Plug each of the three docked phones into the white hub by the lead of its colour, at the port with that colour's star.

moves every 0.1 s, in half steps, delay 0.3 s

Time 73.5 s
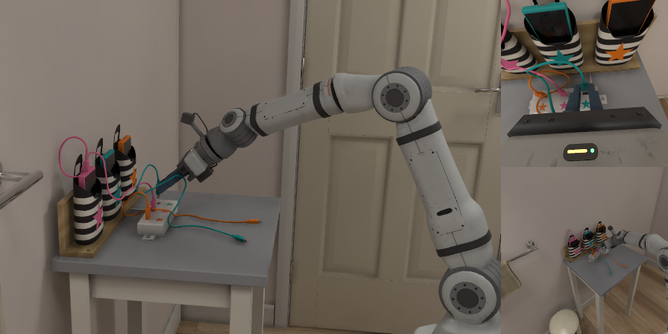C516 R453620619424564508511500599015e575554573

R501516498
R501522498
R503526499
R502534501
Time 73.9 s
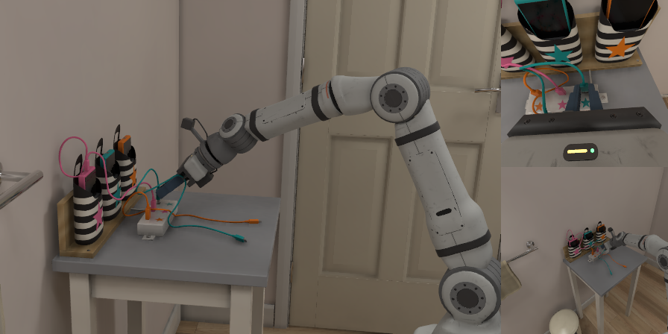C516 R453624620424564509512500599015e575555573

R502528501
hold
hold
R500514500
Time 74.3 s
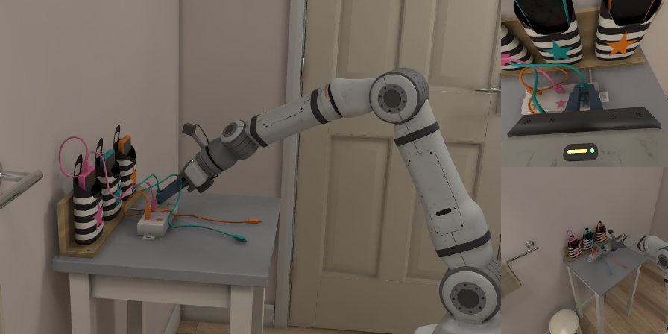C516 R453626619422562509512500599015e574555574

R500502500500500493513
R500498500
hold
hold
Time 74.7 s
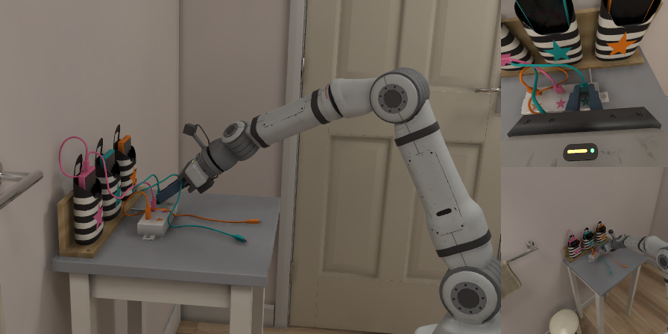C516 R453626619422562509512500599015e574555574

hold
hold
R511488498498500496500
R524478497496500492500
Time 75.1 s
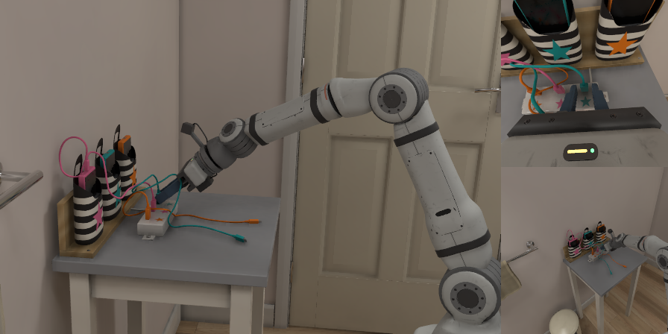C516 R453626619424564509512499599028e574555573

R536466493493502488500
R539464488491504482500
R539466481488506475500
R536476476485508468500
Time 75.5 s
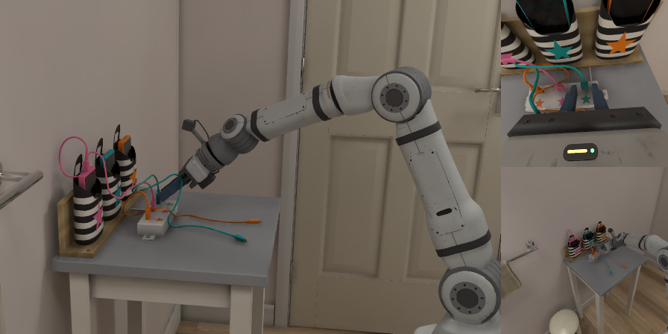C516 R455624619426566508511501599028e576554573

R531480475485510466500
R531480475485510466500
R532480473483508467500
R532482473483508467500
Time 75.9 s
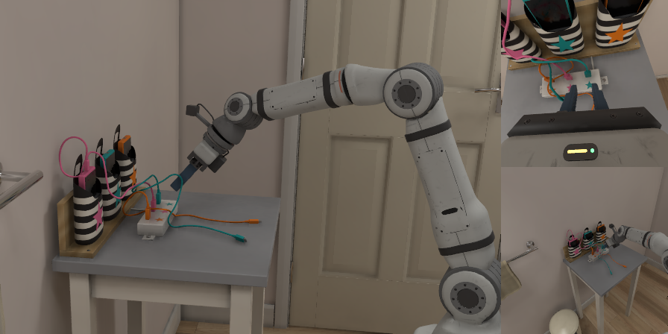C516 R464617615438579505516507598028e580552570

R532488473483508467500
R533494472485508466500
R534500470486506467500
R533506469485506468500
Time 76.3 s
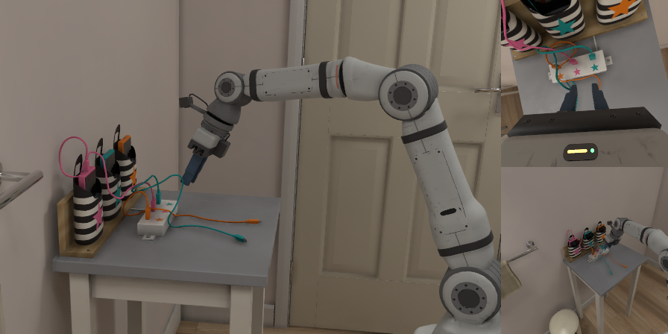C516 R471613610459591498525513596028e577553570

R533508472483508467500
R533506472483508467500
R534508470483508467500
R534506470483508467500
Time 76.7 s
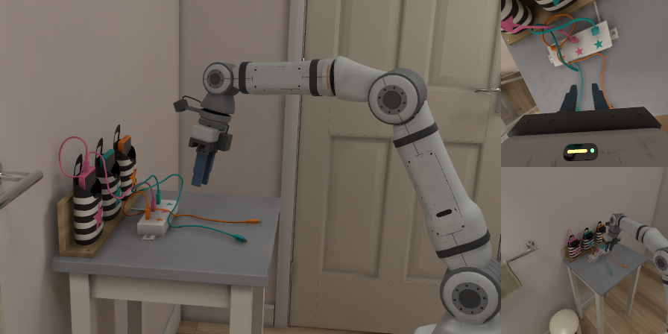C516 R477612604479597491533516593028e572555571

R533508472483508467500
R533508472485508468500
R534510470485508468500
R536512468483506467500
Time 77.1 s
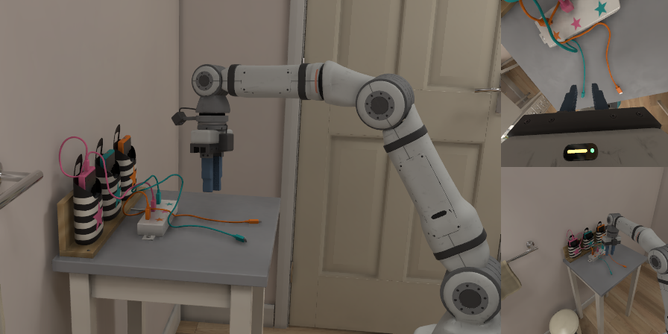C516 R485614598505598478544518588028e567558573

R539518466483506467500
R542524466487508469500
R537534467490506476500
R525544473491504482500
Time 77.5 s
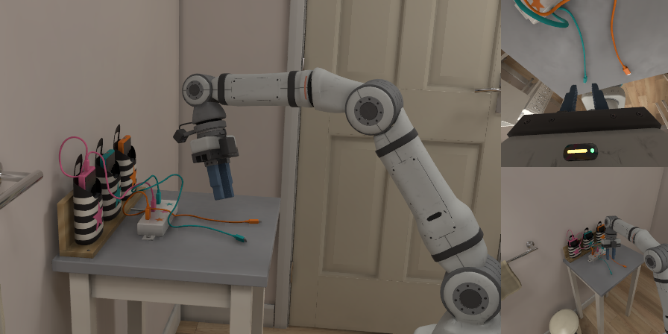C516 R492616591525591467553516584028e562562574

R513540484495502489500
R504530493496502495500
R499516497
R498508499500500500500
